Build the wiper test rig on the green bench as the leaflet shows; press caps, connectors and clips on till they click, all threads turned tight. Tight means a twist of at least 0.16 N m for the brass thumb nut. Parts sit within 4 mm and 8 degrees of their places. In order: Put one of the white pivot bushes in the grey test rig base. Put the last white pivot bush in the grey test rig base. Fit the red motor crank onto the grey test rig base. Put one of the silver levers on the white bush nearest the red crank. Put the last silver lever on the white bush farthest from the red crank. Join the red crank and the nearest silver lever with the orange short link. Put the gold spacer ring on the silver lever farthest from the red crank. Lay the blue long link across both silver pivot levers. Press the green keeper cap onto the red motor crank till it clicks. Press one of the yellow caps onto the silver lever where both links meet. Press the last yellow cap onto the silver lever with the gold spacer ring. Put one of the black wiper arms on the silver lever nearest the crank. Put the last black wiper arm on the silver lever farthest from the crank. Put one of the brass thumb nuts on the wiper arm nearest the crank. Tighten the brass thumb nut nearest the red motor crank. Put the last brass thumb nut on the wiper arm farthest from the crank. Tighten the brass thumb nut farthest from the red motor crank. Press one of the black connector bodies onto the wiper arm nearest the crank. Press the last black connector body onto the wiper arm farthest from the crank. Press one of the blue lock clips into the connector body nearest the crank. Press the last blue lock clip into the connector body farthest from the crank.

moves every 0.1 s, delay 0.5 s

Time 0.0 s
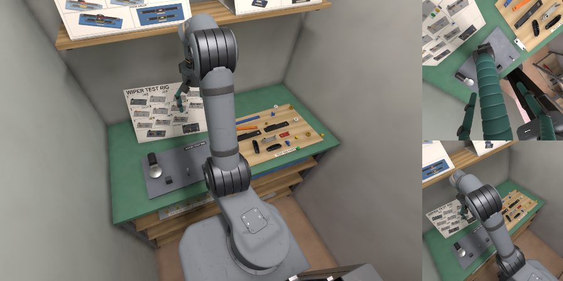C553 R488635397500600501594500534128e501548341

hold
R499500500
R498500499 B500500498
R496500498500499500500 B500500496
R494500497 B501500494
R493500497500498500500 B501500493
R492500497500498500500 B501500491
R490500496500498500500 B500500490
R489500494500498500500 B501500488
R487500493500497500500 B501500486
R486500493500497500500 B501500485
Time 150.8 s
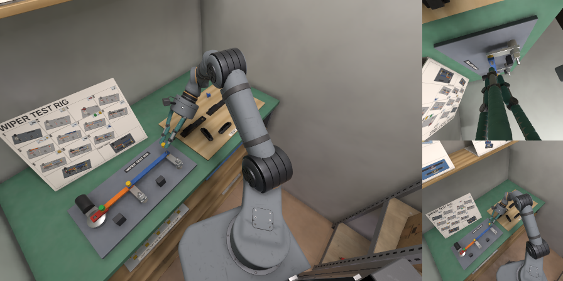C553 R454655364451566444587537467021e511570362

hold
hold
R501506500
R502511499
R503514499
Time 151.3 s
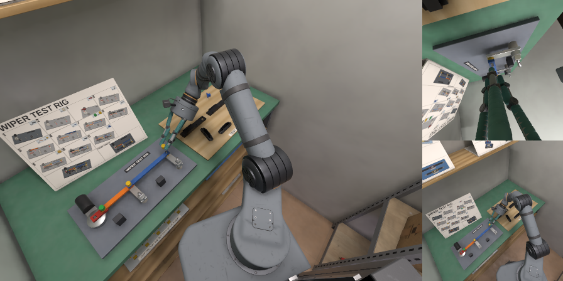C553 R454656364451567444587537467021e511570363

R503514499501500500500
R502512500
R501509500
hold
hold
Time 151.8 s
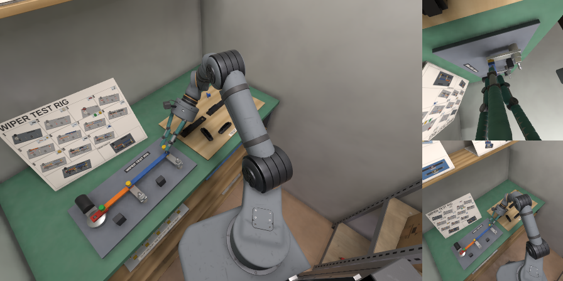C553 R455658363451567444587537467021e510572364

hold
R499504499
R499507499
R499508499
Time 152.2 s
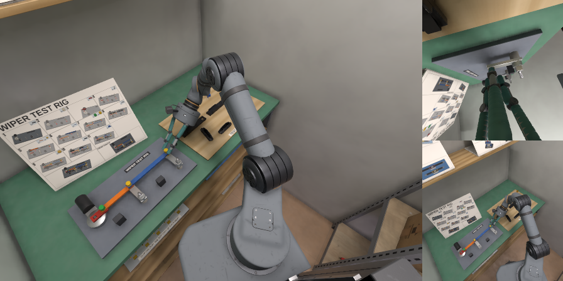C553 R456663363451567445587537467021e510574365

R499510499
hold
hold
R500505500
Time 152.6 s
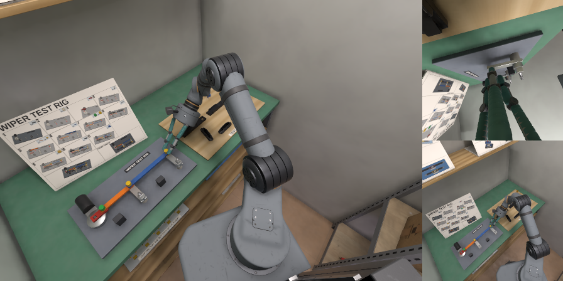C553 R455664363450567444587537467021e510575366

R501502501
R501499501
R501497501
R500497501
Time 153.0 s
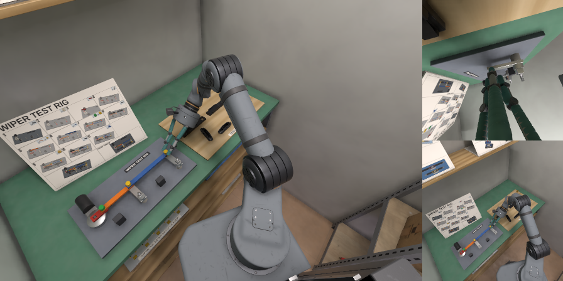C553 R455665363450566444586538467021e509576366

R500498501
hold
hold
hold
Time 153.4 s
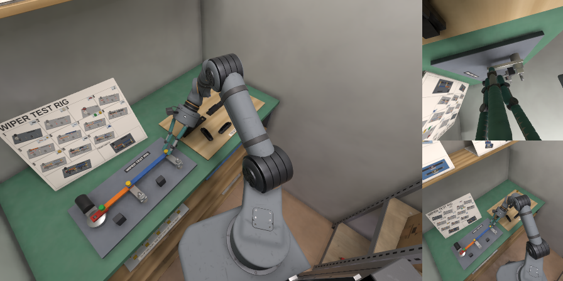C553 R456664363451567444587537467021e510574365

R500502500
R500503500
R500503500
R500502500501499500510
R500502500501499500509
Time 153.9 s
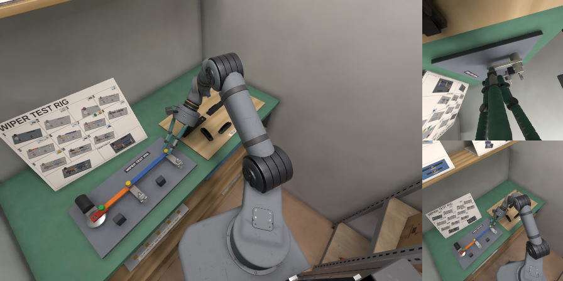C553 R456664363451567445587537468021e510574365

hold
hold
hold
hold
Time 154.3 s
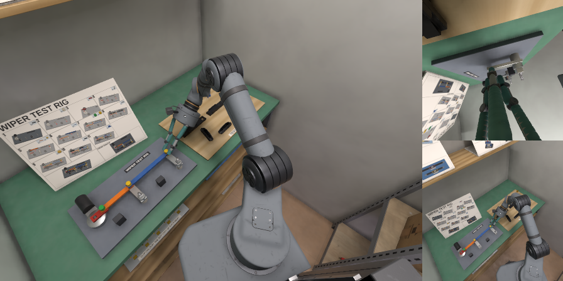C553 R456664363451567444587537467021e510575365

R500492501
R502485503501500500500
R505482508505498498500
R509484517510496497533
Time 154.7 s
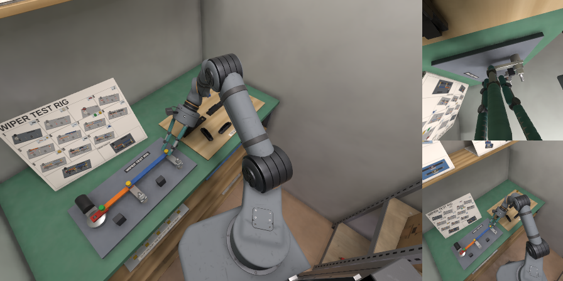C553 R456665363451567444587537468030e510575365

R516491531516492495500
R523499544520490493500
R526504551521488492500
R527505552521487491500
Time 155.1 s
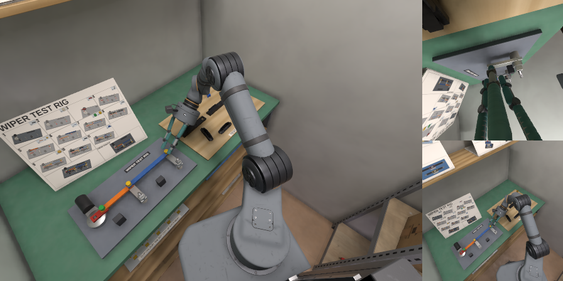C553 R456661364452568445588537469030e511571363

R528505554521486490500
R527504554521486489500
R527505552520487488500
R526505549518487488500
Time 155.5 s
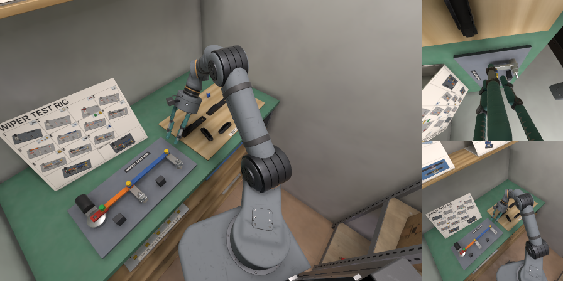C553 R464657379464584460593535489047e512568362

R522506541515488490500e497510505
R515509530511491492500
R509512517507495495500
R503512507
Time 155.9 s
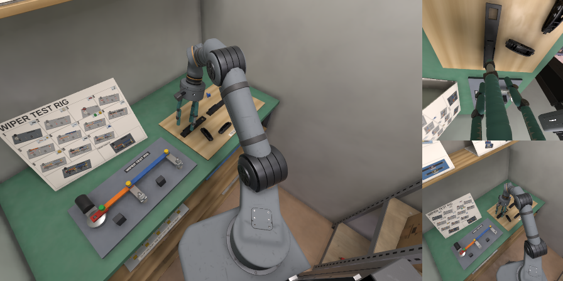C553 R475659399481596479597522514063e510569364

R501508501
hold
hold
R499500500
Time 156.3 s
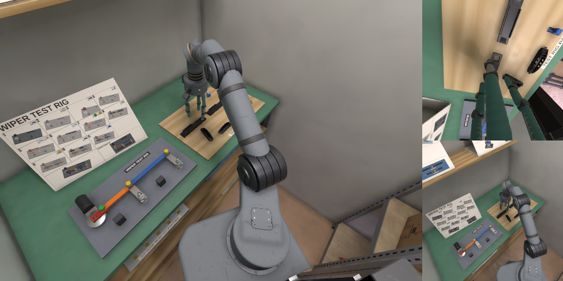C553 R485662418499600499594501534063e508574366

hold
hold
hold
R500506500
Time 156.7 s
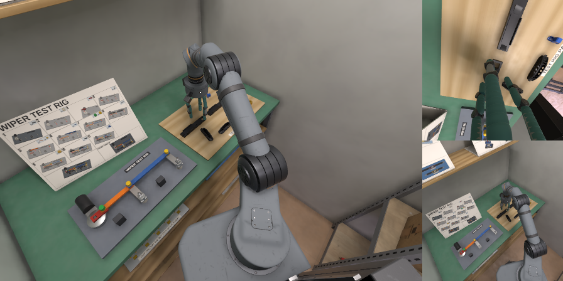C553 R486665418499600501594500534063e508574366

R500512500
R500518500500501500500
R500520500
R499517499
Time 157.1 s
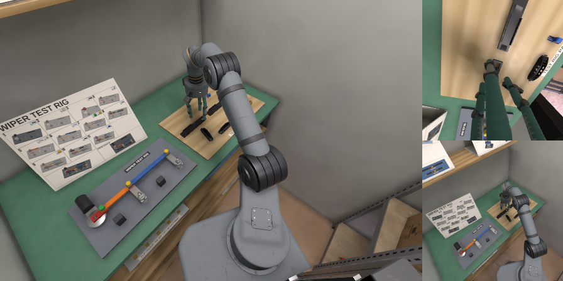C553 R485665418499600501594500534063e508574366

R499511500500500500500
R500505500
hold
R500500500500500500490
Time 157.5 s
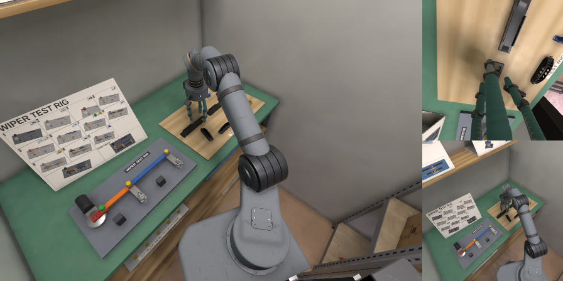C553 R486671418500600501594500533063e508576367

R500500500500500500460
R500500500500500500460
R501501501500500500460
R501501501500500500460
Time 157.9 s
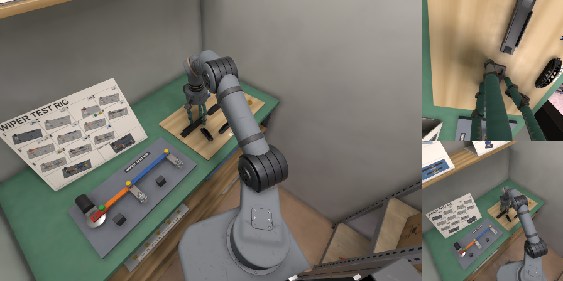C553 R485675418500600500594500533063e507579368

R501501501500500500490
R501501501500500500490
R501501501500500500490
hold
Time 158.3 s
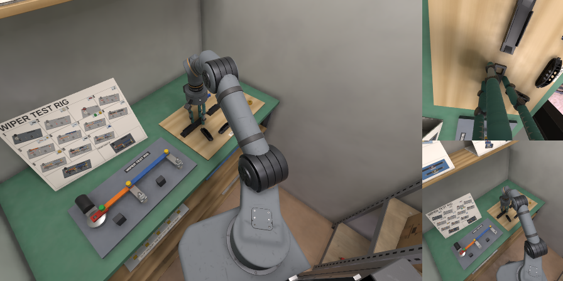C553 R485675418500600500594500533045e507579368

hold
R500494500
R500485500
R497471495
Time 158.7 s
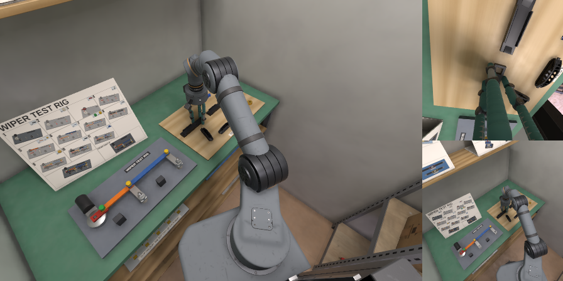C553 R485675418500600500594500533044e507579368

R494462488
R488465475
R482476463
R478485456
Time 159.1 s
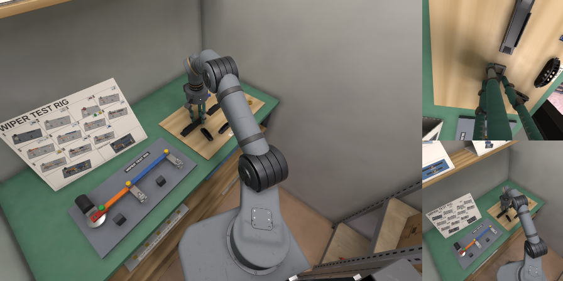C553 R485672418500600501594500533044e508577367

R477490453
R476492451
R476492451499499500500
R476492451
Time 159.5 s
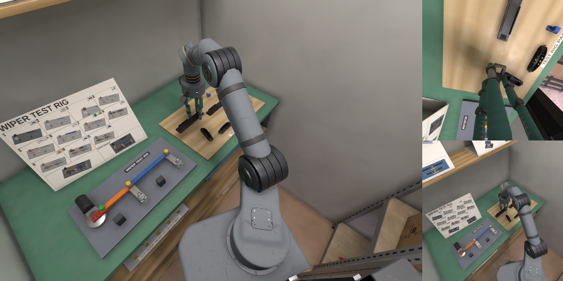C553 R480658409499600501594500533044e507566359

R476492452
R476492453
R476493452
R476493451
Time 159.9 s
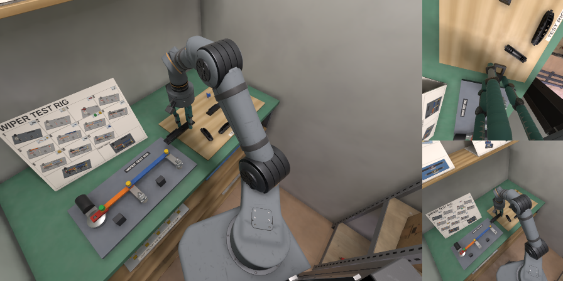C553 R470654388500600502594500534044e504556345

R477492452e492496479
R477492453
R477493453
R476493453
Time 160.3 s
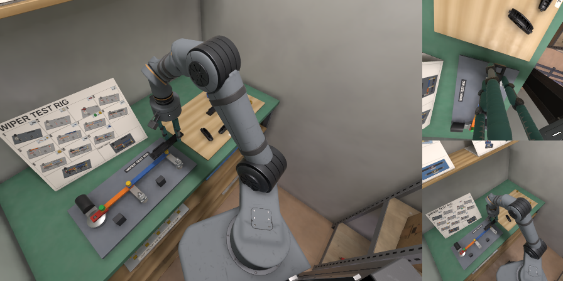C553 R461652369500600502594500534044e502552336

R477493453
R477492452
R477492453499499500500
R478495455
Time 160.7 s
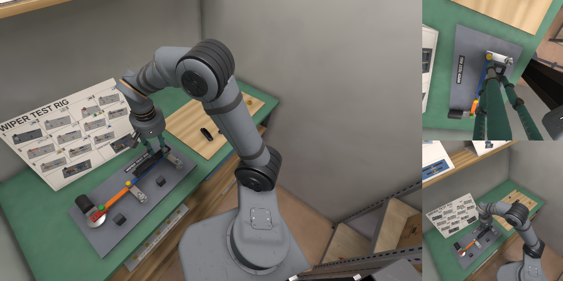C553 R450648348500600501594500534044e498549326

R479500458
R485511469
R491521481
R496520492
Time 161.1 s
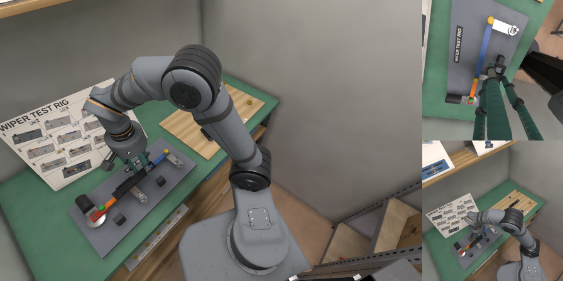C553 R440645327500600501594500534044e493547317

R499514498
R500506500
hold
hold
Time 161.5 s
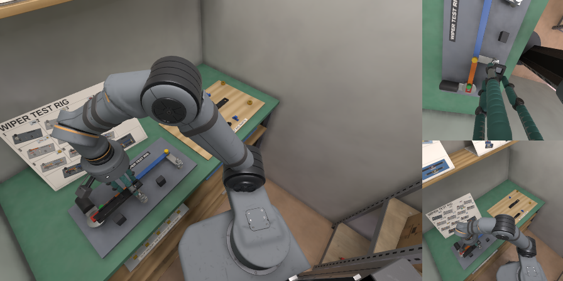C553 R432648312500600501594499535044e485548310

hold
hold
hold
R500500500
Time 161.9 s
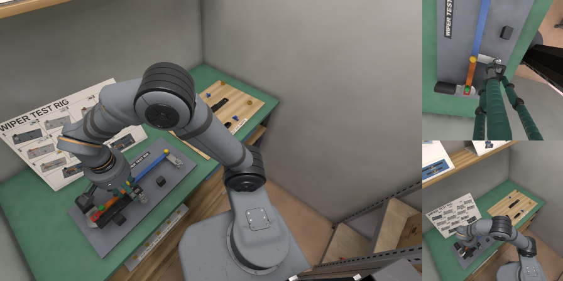C553 R431653310500600500594500535044e482550309

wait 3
R500505500496500500500
R500510501493500499500
R500514503491501499500
R500515502491501500500
R500512501494500501500
R500507500497500500500
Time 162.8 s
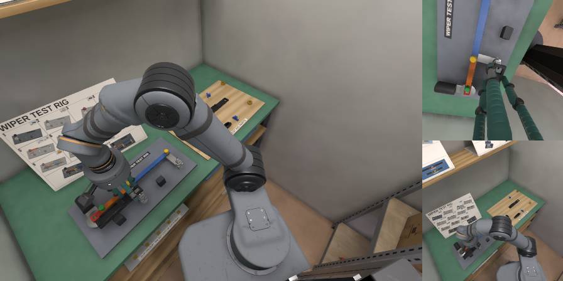C553 R431654310500600498594501535044e482551310

R499503498499500500500
R498503497501500500500
R498504497504500497500
R498505497506499495500
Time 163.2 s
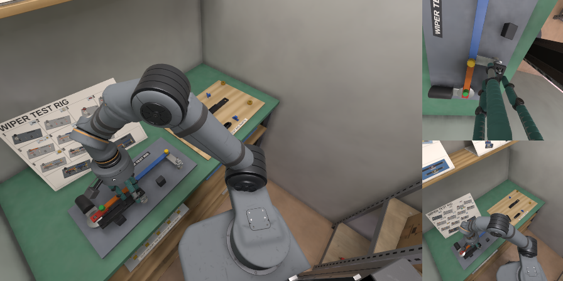C553 R431660311501599487594504534044e479554314

R500504497505499496500
R502503498503500500500
R504503498503500505500
R504504498505500508500
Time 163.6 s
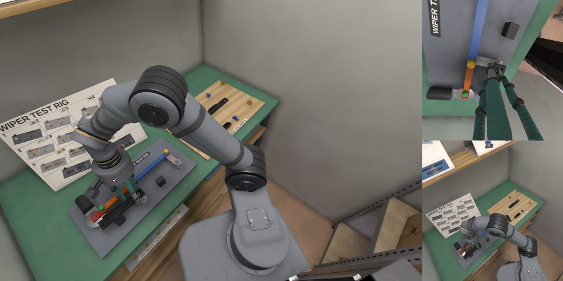C553 R430660310504599489594501534044e476555313

R502506499504500506500
R501509500
hold
hold
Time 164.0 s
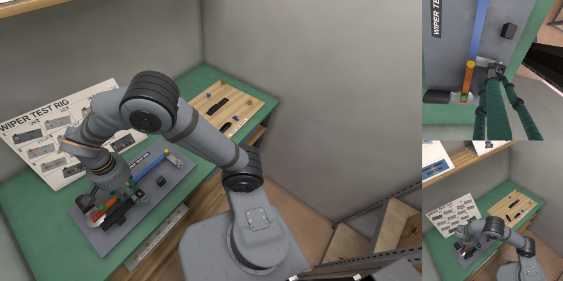C553 R431661310505600496594497535044e476555310

R501504500
R501499500
R501495500
R500492500
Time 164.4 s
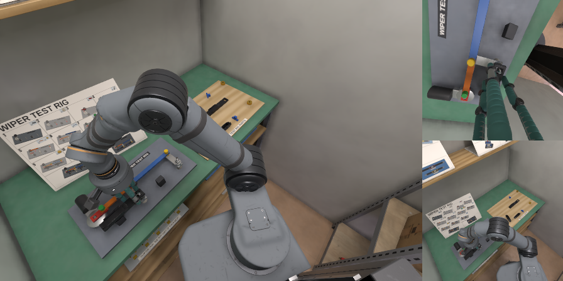C553 R431661310500600500594500535044e478553309

R500493500
hold
hold
hold
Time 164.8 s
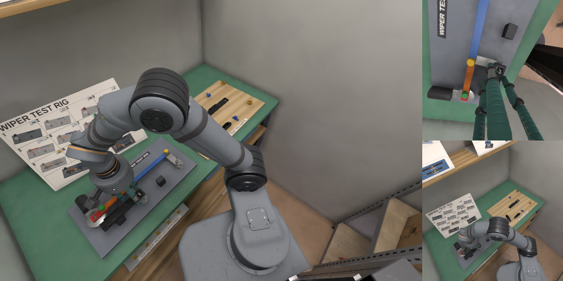C553 R431660310500600499594501535044e480552309

hold
hold
hold
R501501500499500506500
R502503500499501511500
